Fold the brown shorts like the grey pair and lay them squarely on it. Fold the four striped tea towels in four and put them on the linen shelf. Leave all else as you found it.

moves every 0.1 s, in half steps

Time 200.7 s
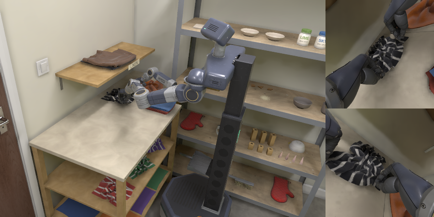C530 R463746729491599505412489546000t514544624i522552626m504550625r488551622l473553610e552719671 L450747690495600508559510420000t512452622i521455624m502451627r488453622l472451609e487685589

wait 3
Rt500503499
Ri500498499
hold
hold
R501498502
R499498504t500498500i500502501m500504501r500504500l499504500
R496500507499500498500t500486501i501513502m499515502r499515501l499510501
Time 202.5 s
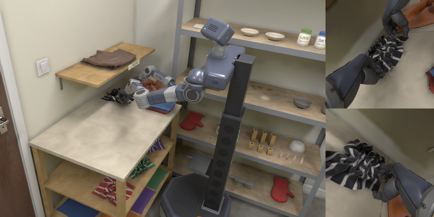C530 R460747734495600503411494545047t515516624i521578626m504577626r487577622l473579609e547714676 L450747690495600508559510420000t512452622i521455624m502451627r488453622l472451609e487685589

R494500510499500498500
R494500510499498498500
R494500508499498498500
R496500507499500498500
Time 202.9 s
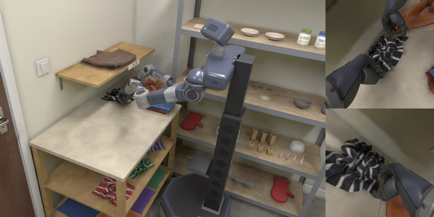C530 R458747737496600502410496544045t515517625i521577626m504577626r487577622l473579609e545711678 L450747690495600508559510420000t512452622i521455624m502451627r488453622l472451609e487685589

R497500505
hold
hold
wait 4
R502500499
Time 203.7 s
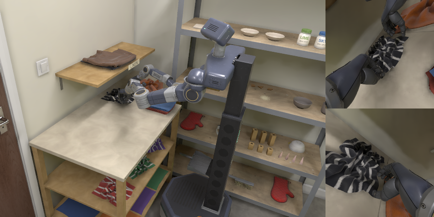C530 R458748737497600502411496545045t515517625i521577626m504577626r487577622l473579609e544710679 L450747690495600508559510420000t512452622i521455624m502451627r488453622l472451609e487685589

R502504499
R502510499
R503512497
R501512498
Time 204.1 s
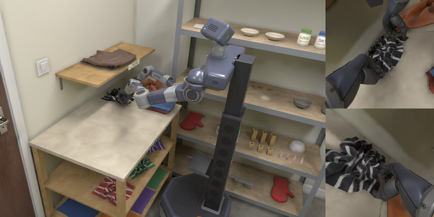C530 R458750737497600502411496545045t515517625i521577626m504577626r487577622l473579609e544711679 L450747690495600508559510420000t512452622i521455624m502451627r488453622l472451609e487685589

R501514498
R502514499
R502514499
R502514499
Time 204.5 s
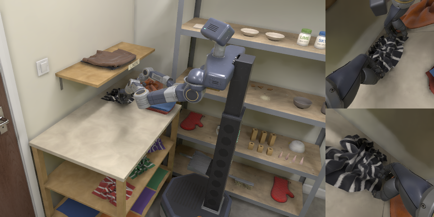C530 R458754737497600502411496544045t515517625i521577626m504577626r487577622l473579609e545711679 L450747690495600508559510420000t512452622i521455624m502451627r488453622l472451609e487685589

R504512499
R504508499500500500500
R502506499
R501504498
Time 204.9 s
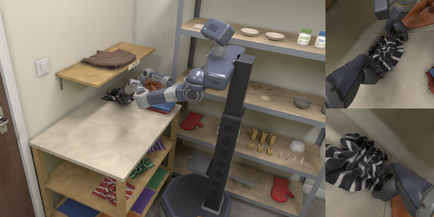C530 R458755737497600502411496545046t515516625i521577626m504577626r487577622l473579609e545711679 L450747690494600508559510420000t512452622i521455624m502451627r488453622l472451609e487685589

hold
hold
Rt500505500i500494500m500495500r500495500l500495500
hold
Ri500494500m500494500r500494500l500495500
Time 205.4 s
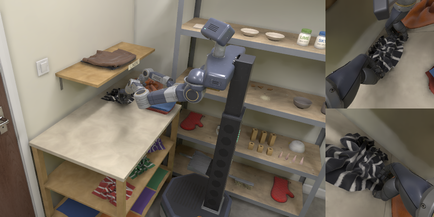C530 R458755737497600502411496545040t515518625i521572626m504573626r487573622l472575609e545711680 L450747690495600508559510420000t512452622i521455624m502451627r488453622l472451609e487685589

R502504499t500506500i500494500m500494500r500494500l500495500
Ri500494500m500494500r500494500l500495500
Rt500507500i500494500m500494500r500494500l500495500
Rt500507500i500494500m500494500r500494500l500495500
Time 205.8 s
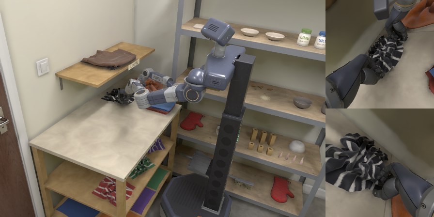C530 R458755737497600502411496545031t515520625i521565626m504566626r487566622l472570609e545711680 L450747689495600508559510420000t512452622i521455624m502451627r488453622l472451609e487685589

Rt500508500i500494500m500494500r500494500l500495500
Rt500509499i500494500m500494500r500494500l500495500
Rt500510499i500493500m500494500r500494500l500495500
Rt500509499i500493500m500494500r500494500l500495500
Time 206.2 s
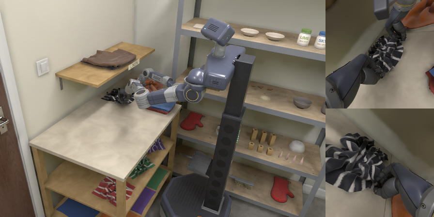C530 R458755737497600502411496545017t515527625i521558626m504559626r487559622l472563609e545711680 L450747690495600508559510420000t512452622i521455624m502451627r488453622l472451609e487685589

Rt500507499i500493499m500494499r500494500l500495500
Rt500507499i500493499m500494499r500494500l500495500
Rt500507500i500493499m500494500r500494499l500495500
Rm500495500r500494499l500495500
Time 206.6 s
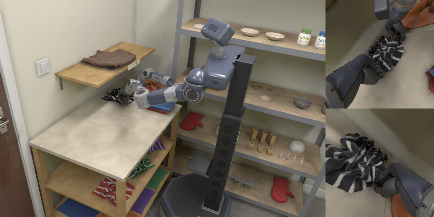C530 R458755737497600502411496545007t515530625i522552626m504553626r487552622l472557609e545711680 L450747690495600508559510420000t512452622i521455624m502451627r488453622l472451609e487685589

Rt500508500i499495499m500495500r500494500l500494500
Rt500511499m500494500l501494500
Rt501512498m500494499l501494500
Rt502521494i499492497m501494497
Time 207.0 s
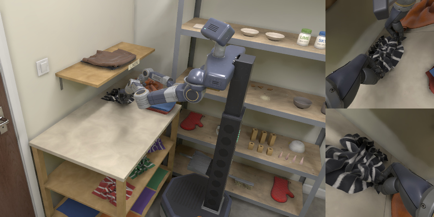C530 R457755738496600502411496544000t514535626i521549625m503550627r487547622l472550610e545711680 L450747689495600508559510420000t512452622i521455624m502451627r488453622l472451609e487685589

Rt504532486i498484492m501491494
Rt506541478i497477488m502488493
hold
Rm501494497
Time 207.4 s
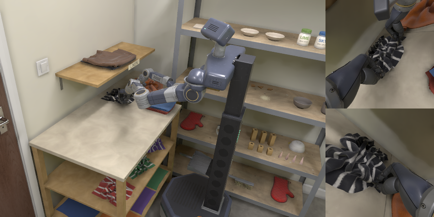C530 R458755737496600502411496544000t514540624i522550625m504543623r487547622l473549609e545711679 L450747690495600508559510420000t512452622i521455624m502451627r488453622l472451609e487685589

hold
hold
R503498497
R503490497
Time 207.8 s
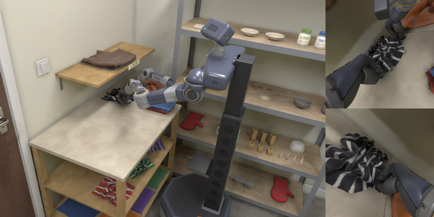C530 R458755737497600502411496545000t515540624i522550625m506544623r487547622l473549609e545712679 L450747690495600508559510420000t512452622i521455624m502451627r488453622l472451609e487685589

R505480495
R506472492
R510472489501500504500
R510474489503500505500
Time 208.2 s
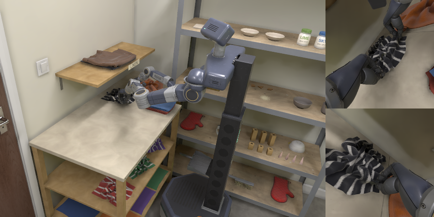C530 R459750736495600503411494545000t515540624i522550625m506544623r487547622l473549609e546712678 L450747690495600508559510420000t512452622i521455624m502451627r488453622l472451609e487685589

R513478486503500505500
R514480484502500506500
R514484484502500506500
R512488489
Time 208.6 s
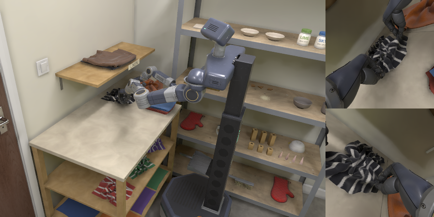C530 R461746733491600505411490544000t515540624i522550625m506544623r487547622l473549609e549716675 L450747690495600508559510420000t512452622i521455624m502451627r488453622l472451609e487685589

R508494492501500502500
hold
hold
R500498500
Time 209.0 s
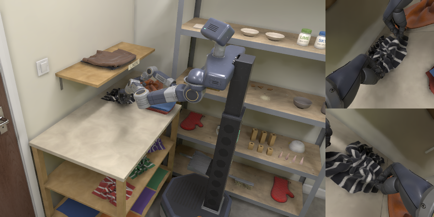C530 R462746732491599505411490544000t515540624i522550625m506544623r487547622l473549609e550717674 L450747690495600508559510420000t512452622i521455624m502451627r488453622l472451609e487685589

hold
L501498498
R499498490501498502500 L499496488502498501500
R498496478 L495494472503496503500
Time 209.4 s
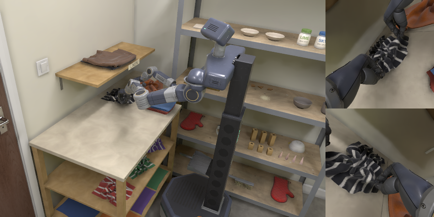C530 R461746731490599504411489544000t515540624i522550625m506544623r487547622l473549609e550717674 L449747688494599509560511421000t512452622i521455624m502451627r488453622l472451609e487686588

R497492464503498503500 L492492454503496503500
R494490454503498505500 L489490441505494503500
R492488446504496507500 L489488435505492503500e495506435
R494488446504496507500 L489486435505492505500e498504436
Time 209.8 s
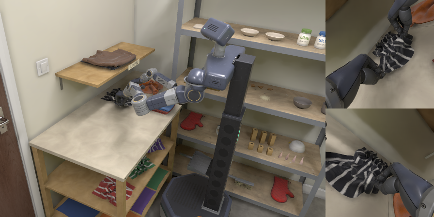C530 R459744721486599507410484541000t515540624i522550625m506544623r487547622l473549609e553720669 L446744675490599512563515424000t512452622i521455624m502451627r488453622l472451609e486688575

R496488447502496506500 L490486437505492505500e502508437
R496488445501494504500 L492486436503492503500e507510438
R497486443502494506500 L493486434503492503500e509508440
R499486442502494506500 L493486434503492503500e511506441
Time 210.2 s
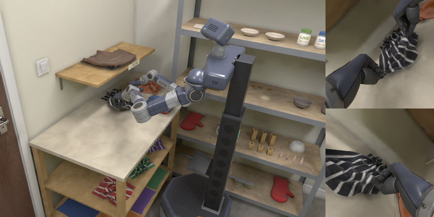C530 R458741709481598508410480537000t514540624i522550625m506544623r487547622l473549609e557722665 L444742661486598514568520429000t512452622i521455624m502451627r488453622l472451609e487690560

R499484442501492504500 L493484436503492503500e516508442
R501484440501492504500 L495484435503492503500e518508444
R503482441502492506500 L498484436503490503500t507473484e519506445
R504482443502492506500 L498482436503490503500e521504447
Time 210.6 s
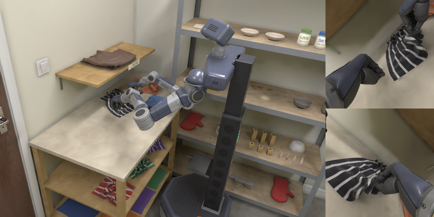C530 R458737696477597508408476532000t514540624i522550625m506544623r487547622l473549609e561724661 L442738647482597516572524434000t513450621i521455624m502452626r488453622l472451609e491691547

R506482443501492504500 L500482438503492503500t502509503i500497501m502499499r500498500e524502448
R508482442501492504500 L503482439503494503500i500495501m502497499r500496500l500496500
R512480443501492504500 L505480441503494503500t502508503
R516478444501492504500 L509478440501492502500t505479490i498512494m502507495
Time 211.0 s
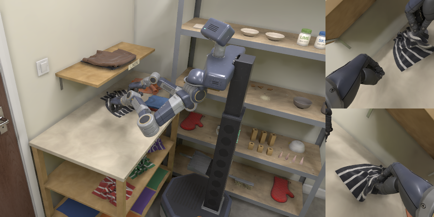C530 R459733683474596507407473526000t514540624i522549625m506544623r487547622l473549609e565726659 L442734633479596517575527439000t513452622i522451625m504449626r488450622l472448609e498692535

R519478445501492504500e516504483 L513478439501492502500t505480490m501507496
R523478444501492504500 L513476441501494502500t503489494i499508497m500505497
R525476444499492502500 L515476440503494503500t501499499i500502500m499503499
R527476443499492502500 L520474441503494503500t500506501i500498501m500501500e537490453
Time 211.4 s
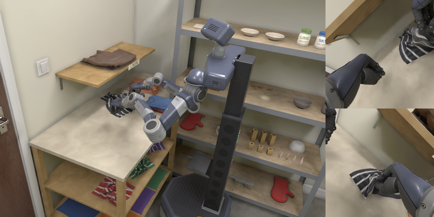C530 R464728670471596506407470520000t514540624i522549625m506544623r487547622l473549609e569727656 L445729619476595518577530444000t513450621i523452625m503449626r488449622l472447609e506692524

R525478452501494502500 L518478452501494502500t500506501i500498501
R520482466501496502500 L514484465500496500500t500506501i500498501
R512490482 L508490483500498500500t500504500i501498501
R505498497500498500500 Li501498501m499499500
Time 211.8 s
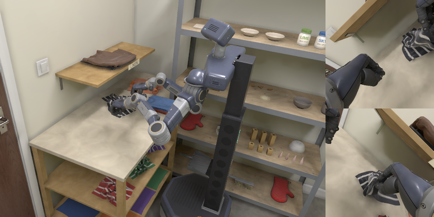C530 R467725663470595506406469518000t514540624i522549625m506544623r487547622l473549609e571728655 L447726613475595518578531446000t513453621i523452625m503450626r488449622l472447609e511691517

L502498499t499504500i501497501
Li501497501
hold
hold
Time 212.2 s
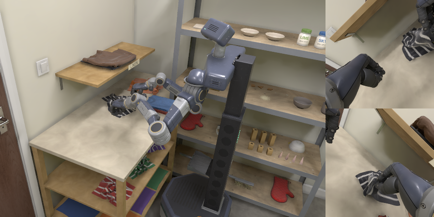C530 R467725664470595506406469517000t514540624i522549625m506544623r487547622l473549609e571728655 L447726613475595517578530446000t513455620i524449626m502449626r488449622l472447609e512690517

hold
L503498503
Lt499498500i499502499m501501500
R502498501 Lt501485494i498510496m501505498
Lt503473486i497517492m501509495
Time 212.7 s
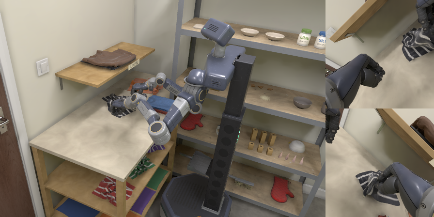C530 R467725664470595506406469517000t514540624i522549625m506544623r487547622l473549609e571728655 L447726613475595517578530446000t512454620i524451625m503449626r488449622l472447609e511690517

R502498501 Lt502476487i497514493m501508495
L502500506t502483490i500509496m501507496r500498500l500499500
R503498503 L500502515498504499500t503500498i506495501m502497499r499490501l498491501
R504498507 L498504525497510497500t500525503i505478504m501483501r498479501l499482501
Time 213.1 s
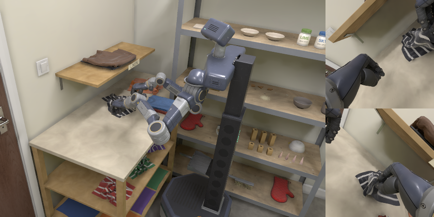C530 R467725664470595506406469517000t514540624i522549625m506544623r487547622l473549609e571728655 L447726614476596517578530445000t511450618i523454624m501446626r488448622l472445610e510690518

R503500510 L496508540497516497500t497538504i503468505m501478501r499478501l499477500
R504500509 L494512549497520495500t500534504i501475502m501483500r501485500l502482499
R504500509 L494514549495520495500t502518501i500484499m502487499r501491499e453468533
R505498511 L496514549495518495500t503506501i498493498m502494499r501494499l502495499e455468534
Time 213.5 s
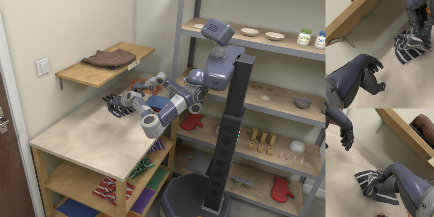C530 R467726666470595506406470517000t514540624i522549625m506544623r487547622l473549609e571728655 L445729624482597517570525433045t511485622i525425627m503425626r487426623l472422609e501685524

R505498511 L496514549497518495500t502501501i497496499
R504498509 L496514549497518495500t502500501l500498500
R504498509 L498514548495516497500
R505498511 L501514549495514497500t502499501
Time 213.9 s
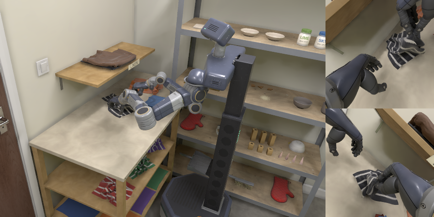C530 R468725668470595506406469517000t514540624i522549625m506544623r487547622l473549609e572728656 L444733634488598515562520424050t513486624i522421626m504421626r488421622l472419609e493680533

R505498511 L501516549495514497500
R505498511 L501516551495512497500i500501499
R505498511 L501518551495512497500e474490552
R505500511 L501520549495512497500t501499500i499501499m500500499
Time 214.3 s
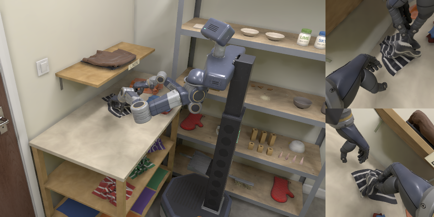C530 R468725670470595506406469517000t514540624i522549625m506544623r487547622l473549609e572728656 L444737646492599512554515417049t514485624i522422625m504421626r488421622l472419609e487678544

R505500511 L500522546495510497500i499500500
R503498510 L499524544497510497500
R503498510 L500526539498512499500
R504500509 L498530533496512499500
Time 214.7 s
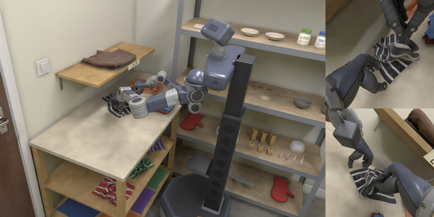C530 R468725672470595506406469517000t514540624i522549625m506544623r487547622l473549609e572729657 L444743655495599510547511412049t515485624i521422625m504421625r488421622l472419609e484679555

R504500507 L495534528495510497500
R503498505 L496536524496506499500
R503498505 L498532517496504499500
L499520511498504501500e498504525
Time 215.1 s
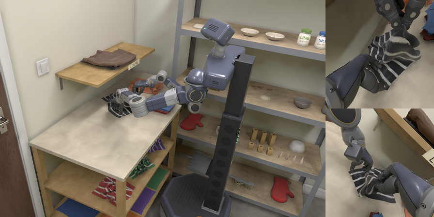C530 R469725674470595506406469517000t514540624i522549625m506544623r487547622l473549609e572729657 L442751660497600506542507410048t515485624i521422625m504421625r488421622l472419609e484683563

L501508504500502500500e499500513
hold
hold
L502498499
L502500499
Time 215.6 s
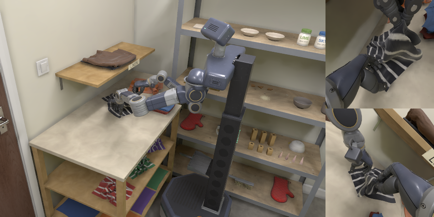C530 R469725674470595506406469517000t514540624i522549625m506544623r487547622l473549609e572728657 L442752661498600506541507409048t515485624i521422625m504421625r488421622l472419609e484683565

L502502499
L502504499
L502508501
L502510501
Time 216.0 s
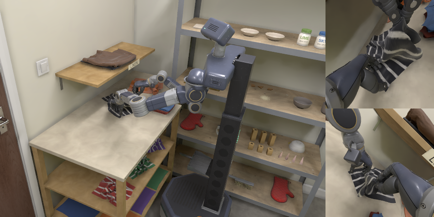C530 R469725674470595506406469517000t514540624i522549625m506544623r487547622l473549609e572728657 L442753661498600506541507409048t515485624i521422625m504421625r488421622l472419609e484684565

L502510499
L504508499
L504506499
L502506499
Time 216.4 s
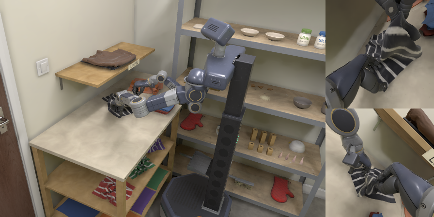C530 R469725674470595506406469517000t514540624i522549625m506544623r487547622l473549609e572728657 L442755661497600506541507409048t515485624i521422625m504421625r488421622l472419609e485685565

hold
hold
L502506499498500499500
hold
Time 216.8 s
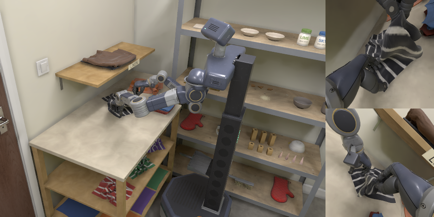C530 R469725674470595506406469517000t514540624i522549625m506544623r487547622l473549609e572728657 L442755661498600505541506409048t515485624i521422625m504421625r488421622l472419609e485685566

L502506499498500499500
L504506501496500499500
L504506501496500499500
L502506499498500499500
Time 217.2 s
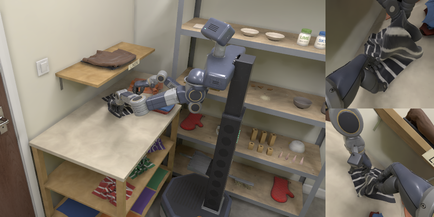C530 R469725674470595506406469517000t514540624i522549625m506544623r487547622l473549609e572728657 L442755661499600502542502409048t514485624i521422625m504421625r488421622l472419609e484684568

L502506499498500499500
hold
Lt501500501
hold
Lt501496500i500504500m500504500r500505500l500504500
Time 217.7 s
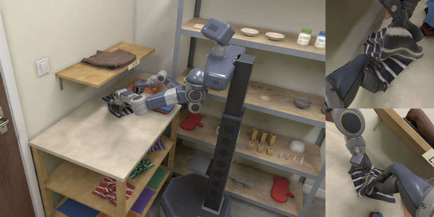C530 R469725674470595506406469517000t514540624i522549625m506544623r487547622l473549609e572728657 L442755661500600501542501409048t515485625i521422625m504422625r488421622l472419609e484684569

Lt500488500i500512500m500512500r500512500l500512500
hold
L504506499502500501500t500494499i500501500m500499500r500503499l500504500
Lt501486498i500503499m500500499r500503499l500503500
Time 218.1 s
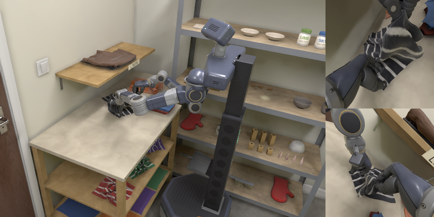C530 R469725674470595506406469517000t514540624i522549625m506544623r487547622l473549609e572728657 L442755661500600501542501409036t514481625i521430625m504429625r488431622l472429609e484684568

R501500502 Lt501484497i500504499m500501499r500503500l500504500
L501506502502502501500
hold
L502504499502500501500i500502500m500502501r500502500l500502500
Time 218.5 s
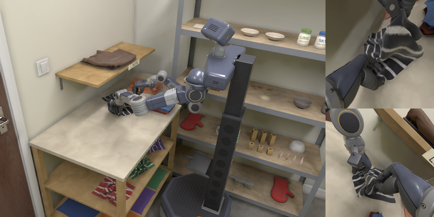C530 R469725674470595506406469517000t514540624i522549625m506544623r487547622l473549609e572728657 L442756661499600502541502409019t515467623i521435624m504432624r488435622l472433609e484684568

L504504499t501496499m500502500r500502500
Lt501497500i500502500m500502500r500502500l500502500
Lt501497500i500502500m500502500r500502500l500502500
Lt500499500r500502500
Lt500501500r500502500l500502500
Lt500502501i500501500m500501500r500502500
L503504497500500500500r500502500l500502500
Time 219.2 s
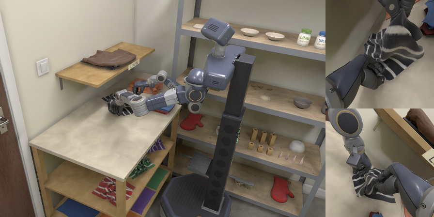C530 R469725674470595506406469517000t514540624i522549625m506544623r487547622l473549609e572728657 L442756661499600503541503409014t515465622i521437625m504435625r488439622l472437609e484685567

Lt500497500i500503500m500502500
L503504497502500499500t500496499i500504499m500502500
L503504497502500501500m500502500r500501500
L504504499502500501500t500496499i500504499m500502500r500502500l501501500
